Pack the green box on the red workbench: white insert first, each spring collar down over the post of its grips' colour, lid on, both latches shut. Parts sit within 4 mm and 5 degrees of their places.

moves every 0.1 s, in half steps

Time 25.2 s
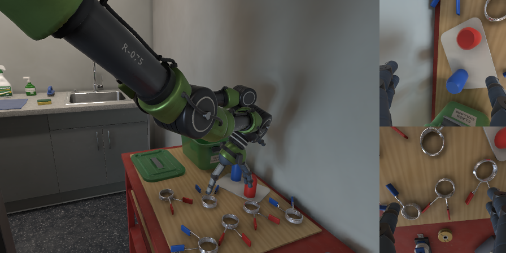C519 R536612425500600500593500536126t500425646i512574647m488574647e497532369 L560604475545588517418548468126t500575645i512426647m488426647e469541440

R498498497t500501500i500499500m500499500 L498498497t500499500i500501500m500501500
R509494496507508492500t500509500i500491500m500491500 L506492501498484497500t500491500i500509500m500509500
R524486492515522484500t500512500i500488500m500488500 L519484506493460490500t500488500i500512500m500512500
R535470474524542475500t500511500i500489500m500489500 L530474510488434487500t500489500i500511500m500511500
R541452452529560471500t500510499i500490499m500490499 L534468509482418486500t500489500i500511500m500511500
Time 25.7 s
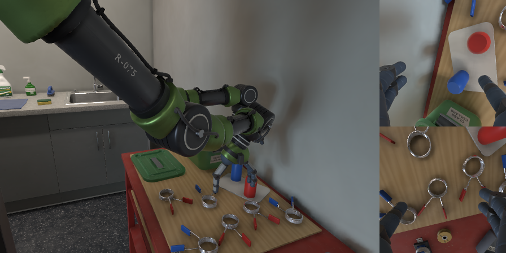C519 R539610425507600505596492526109t500436646i512562647m488562647e494539363 L563602477545587522426550454109t500564646i512438647m488438647e470540440

R540436430530572473500t500511500i500489500m500489500 L532466506479408488500t500489500i500511500m500511500
R535420409529582479500t500511500i500489500m500489500 L527466500471398491500t500489500i500511500m500511500
R529408394528588487500t500512500i500488500m500488500 L522466493465388496500t500489500i500511500m500511500
R522404382526590495500t500511500i500489500m500489500 L519466481457384502500t500489500i500511500m500511500
R517402378526588501500t500505500i500495500m500495500 L512464469449384508500t500498500i500502500m500502500
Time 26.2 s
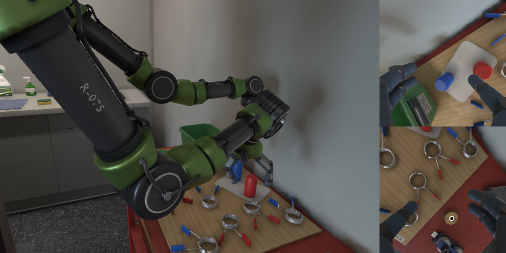C519 R547593405528595515591479464073t500454646i512544647m488544647e482556341 L569596476526592531486535407074t500546646i512455647m488455647e475534443

R511402374525586507500t500507500i500495500m500495500 L509462456444388514500t500489499i500508499m500508499
R510402376526584511500t500503500 L507460445442394518500t500500499i500501500m500501500
R508404377526582515500t500504500i500496500m500496500 L506462444445410521500t500489499i500508500m500508500
R507410382525576517500t500509498i500492499m500492499 L503464448453430517500t500501500i500501500m500501500
R505426402521562515500t500501500i500499500m500499500 L501474464470456513500t500500501
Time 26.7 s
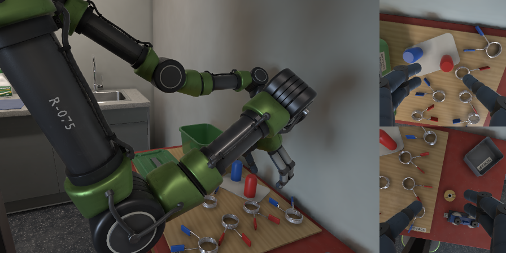C519 R549574382528595515558496419058t500462645i512538646m488538646e475561327 L570589466502600504545503411063t500540645i512460647m488460647e481526446

R502444426514546512500t500508499i500493499m500493499 Lt500503500
R501466457509528508500t500497500i500502500m500502500 Lt500501500
R499482478t500497500
hold
hold
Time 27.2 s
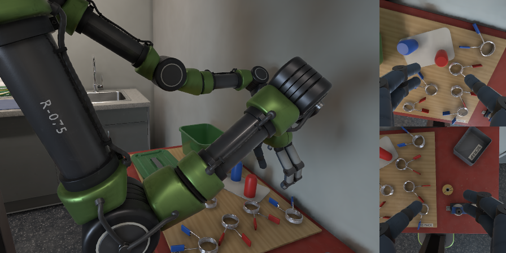C519 R550569374526595516544503410062t500460645i512539646m488539646e474562324 L570588465499600500550500414066t500542645i512459647m488459647e481525447

hold
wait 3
R497498500 L493496498
hold
hold
hold
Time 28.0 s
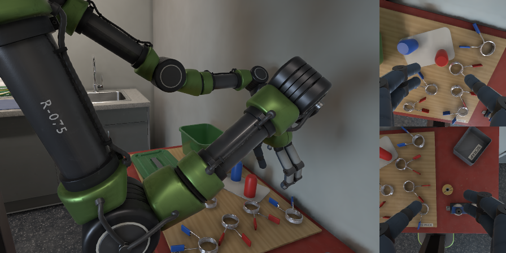C519 R550569374526595516544503410062t500460645i512539646m488539646e474562324 L570588465500600500550500414066t500542645i512459647m488459647e481525447

hold
hold
R498508497e503508500 L496508498e503506500
R498524497e503524500 L496522498e503520500
R498542497e500542500 L496542498e503538500
R497558500e497552500 L499558498e504546502
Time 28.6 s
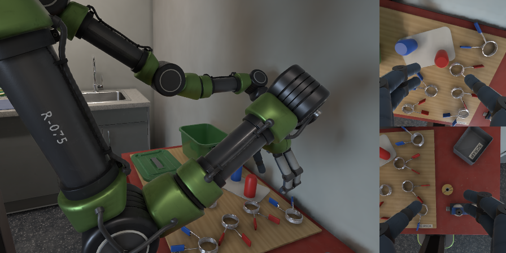C519 R550573374526595516544503410062t500460645i512539646m488539646e474565323 L569592464500600500550500414066t500542645i512459647m488459647e481529447

R498566501e497558500 L499566498e504550502
R498568501e497560500 L499566498e504552502
R499564498e500560500 L497562500e504554502
R498556497e503558500 L496556498e503556500
R498544497e507556502 L496544498e501556502
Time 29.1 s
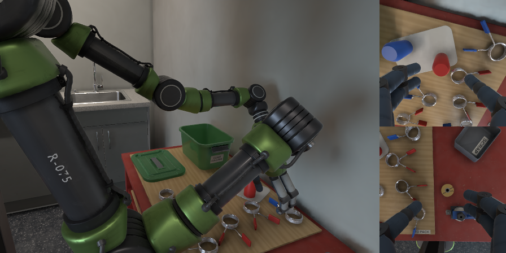C519 R550586374526595516544503410062t500460645i512539646m488539646e473577323 L570605464500600500550500414066t500542645i512459647m488459647e481540447

R497526500e508540504 L496526498e503538500
hold
L497502500
hold
hold
L484522492499498498500
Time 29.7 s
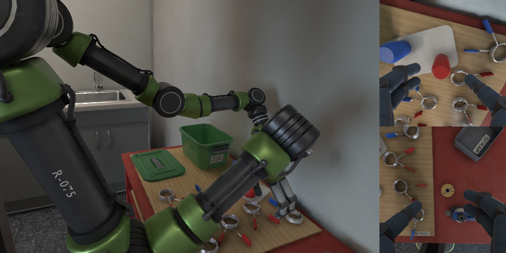C519 R550588374526595516544503410062t500460645i512539646m488539646e474582324 L570608464500600500550500414066t500542645i512459647m488459647e481546447

L474546485
L467568482
L472572483
L482572489
R499500498 L490568493
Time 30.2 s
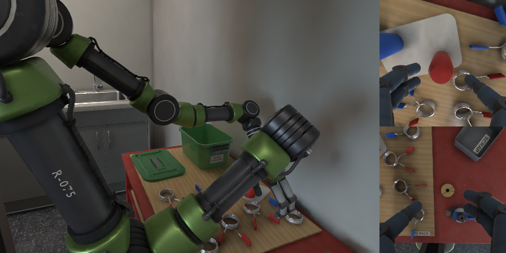C519 R549588374526595516544503410062t500460645i512539646m488539646e474582324 L565621462500600499551499414066t500542645i512459647m488459647e477552445

L493562498502500499500
L496554498
L496538498
hold
hold
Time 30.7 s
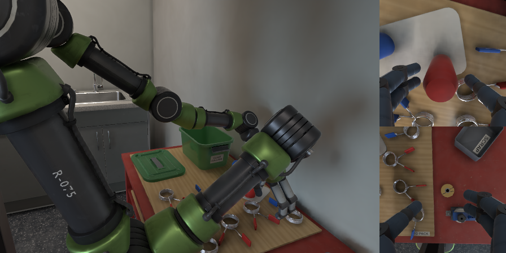C519 R550589374526595516544503410062t500460645i512539646m488539646e474582324 L565630462501600500551500414066t500542645i512459647m488459647e478549445

hold
hold
Lt500496500i500504500m500504500
Lt500495500i500505500m500505500
Lt500495500i500505500m500505500
Lt500495500i500505500m500505500
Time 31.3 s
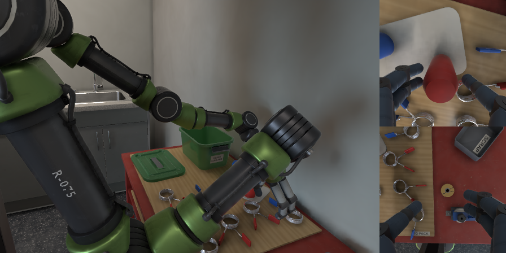C519 R550589374526595516544503410062t500460645i512539646m488539646e474582324 L565630462501600500551500414057t500537645i512463647m488463647e478549445

Lt500495500i500505500m500505500
Lt500495500i500505500m500505500
Lt500495500i500505500m500505500
Lt500495500i500505500m500505500
Lt500495500i500505500m500505500
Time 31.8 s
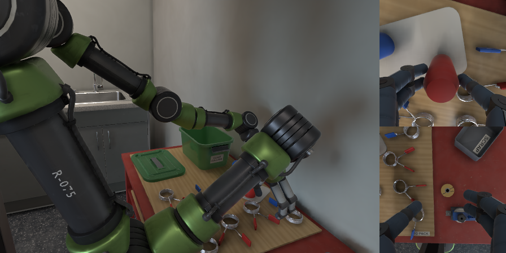C519 R550589374526595516544503410062t500460645i512539646m488539646e474582324 L565630462501600500551500414043t500530646i512470647m488470647e478549445

Lt500495500i500505500m500505500
Lt500499500i500501500m500501500
Lt500490497i500507498m500507498
Lt500481493i500514496m500514496
Lt500475490i500519494m500520494
L497492500t500476491
L497464500i500520494m500520494
L497430500
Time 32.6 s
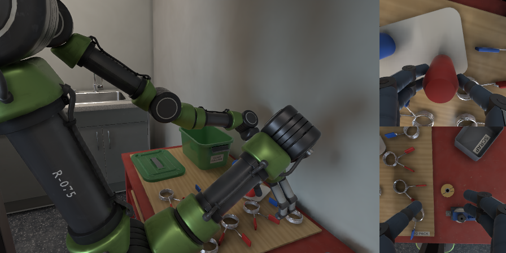C519 R550589374526595516544503410062t500460645i512539646m488539646e474582324 L565627462500600500551500414038t500527644i512472646m488472646e478550445

L497388500
L494356499
L494336499
L494330505505502496500
L488338524519512481500
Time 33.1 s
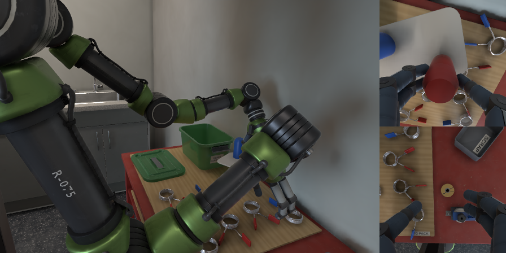C519 R550589374526595516544503410062t500460645i512539646m488539646e474582324 L565599462502600501550500414038t500527644i512472646m488472646e475554444

L480354547535524467500
L470380567553538453500
L463402577563546448500
L457416579573554448500
L453422577580556453500
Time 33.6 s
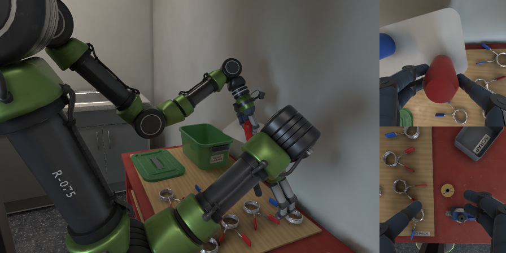C519 R550589374526595516544503410062t500460645i512539646m488539646e474582324 L560577477538587532528522406038t500527644i512472646m488472646e465563443

L449420573586560461500
L449416565589560469500
L448414558592562476500
L450414550592564484500
L452420543592564494500
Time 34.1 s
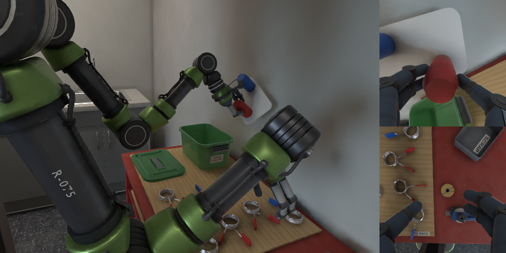C519 R550589374526595516544503410062t500460645i512539646m488539646e474582324 L551560490571549550500571429038t500527644i512472646m488472646e453572441

L456426538590564500500
L462436536587564510500
L468446534585562517500
L472458536582562524500
L476468538580562530500
